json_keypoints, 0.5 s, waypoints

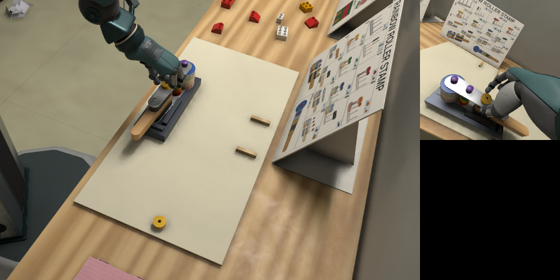R 417 -123 105, 15 18 -97, 76 -65 0, 18, tips 11 24 124, 21 69 125, 6 45 66. Base. Camera 289 -805 763, 22 59 -78, 97 -24 10
{"arm": {"points": [398.0, -144.0, 222.0, 402.0, -110.5, 105.3, 431.1, -135.1, 105.5], "thumb": [11.1, 23.5, 124.2], "index": [21.0, 68.8, 125.1], "middle": [6.3, 44.6, 66.0]}, "base": [0.0, 0.0, 0.000]}

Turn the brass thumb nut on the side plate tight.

{"arm": {"points": [398.0, -143.9, 222.1, 408.9, -116.2, 105.4, 424.1, -129.1, 105.5], "thumb": [7.3, 41.6, 123.6], "index": [25.8, 50.1, 122.6], "middle": [6.3, 44.5, 68.3]}, "base": [0.2, 0.0, 0.000]}
